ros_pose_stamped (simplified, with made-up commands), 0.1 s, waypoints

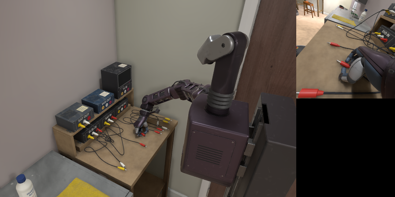R 410 -344 798, -30 16 -94, 48 88 0, 10, tips 15 23 90, 15 56 91, 6 37 62, -8 34 55, -18 32 50. Base. Camera 56 538 1619, 30 -80 -51, -93 -37 3
pose: {position: {x: 0.4099, y: -0.3442, z: 0.7975}, orientation: {x: -0.242, y: -0.954, z: -0.043, w: 0.170}}
gripper: {position: 0.0104}
thumb: {thumb_x: 0.0147, thumb_y: 0.0234, thumb_z: 0.0902}
index: {index_x: 0.0148, index_y: 0.0558, index_z: 0.0913}
middle: {middle_x: 0.0056, middle_y: 0.0370, middle_z: 0.0623}
ring: {ring_x: -0.0082, ring_y: 0.0336, ring_z: 0.0554}
little: {little_x: -0.0179, little_y: 0.0323, little_z: 0.0501}
base: {forward: 0.0000, left: 0.0000, turn_left: 0.000}

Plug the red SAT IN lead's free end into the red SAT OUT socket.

pose: {position: {x: 0.4093, y: -0.3437, z: 0.7978}, orientation: {x: -0.242, y: -0.954, z: -0.043, w: 0.170}}
gripper: {position: 0.0040}
thumb: {thumb_x: 0.0138, thumb_y: 0.0275, thumb_z: 0.0902}
index: {index_x: 0.0147, index_y: 0.0497, index_z: 0.0913}
middle: {middle_x: 0.0056, middle_y: 0.0370, middle_z: 0.0624}
ring: {ring_x: -0.0083, ring_y: 0.0333, ring_z: 0.0546}
little: {little_x: -0.0174, little_y: 0.0324, little_z: 0.0494}
